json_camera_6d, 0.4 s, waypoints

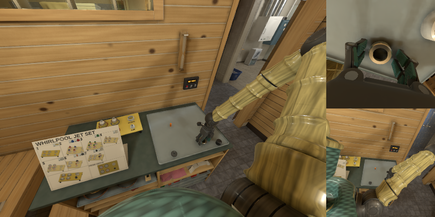R 307 243 835, -1 76 64, 92 -25 31, 77. Base. Head -22 40. Camera 753, 0 -77 -64
{"arm": {"position": [0.307, 0.243, 0.835], "rotation": [-0.400, -0.593, 0.699, 0.916, -0.252, 0.311], "gripper": 0.077}, "base": [0.000, 0.000, 0.000], "head": [-0.379, 0.698]}

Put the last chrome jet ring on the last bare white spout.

{"arm": {"position": [0.307, 0.242, 0.835], "rotation": [-0.400, -0.589, 0.702, 0.916, -0.249, 0.313], "gripper": 0.051}, "base": [0.000, 0.000, 0.000], "head": [-0.376, 0.698]}
